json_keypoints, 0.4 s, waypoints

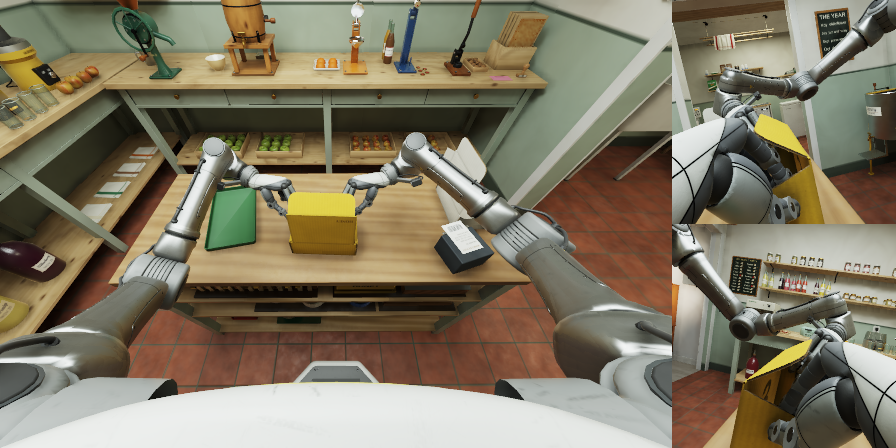R 567 -43 963, -48 39 -78, 5 90 42, 0, tips 17 43 133, 19 57 135, 5 58 135, -12 54 131. L 562 136 963, -46 -42 -78, -9 90 -43, 0, tips 17 -42 133, 23 -57 134, 5 -56 134, -11 -45 61. Base. Head 0 52. Camera 133 0 1475, 61 0 -79, 0 -100 0
{"right": {"points": [624.8, -90.3, 1056.9, 566.4, -52.4, 958.7, 567.3, -34.3, 967.1], "thumb": [17.3, 42.7, 133.2], "index": [18.8, 56.7, 134.6], "middle": [4.5, 58.3, 135.3], "ring": [-11.8, 53.9, 130.9]}, "left": {"points": [617.7, 186.1, 1057.3, 561.3, 145.0, 959.2, 563.1, 127.0, 967.7], "thumb": [17.2, -42.1, 133.2], "index": [23.4, -56.6, 134.5], "middle": [4.9, -55.6, 134.4], "ring": [-10.8, -45.0, 61.3]}, "base": [0.0, 0.0, 0.000], "head": [0.001, 0.909]}

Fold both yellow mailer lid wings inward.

{"right": {"points": [612.0, -102.8, 1063.5, 561.4, -66.5, 960.5, 567.3, -48.2, 965.9], "thumb": [16.3, 70.7, 120.2], "index": [20.9, 40.7, 126.8], "middle": [5.2, 44.3, 127.3], "ring": [-11.8, 53.8, 130.9]}, "left": {"points": [604.5, 197.2, 1064.7, 555.8, 157.7, 961.9, 562.8, 139.8, 967.5], "thumb": [18.2, -70.1, 120.2], "index": [22.1, -44.5, 128.5], "middle": [4.9, -39.6, 123.4], "ring": [-10.8, -46.6, 60.5]}, "base": [0.1, 0.1, 0.000], "head": [0.000, 0.906]}
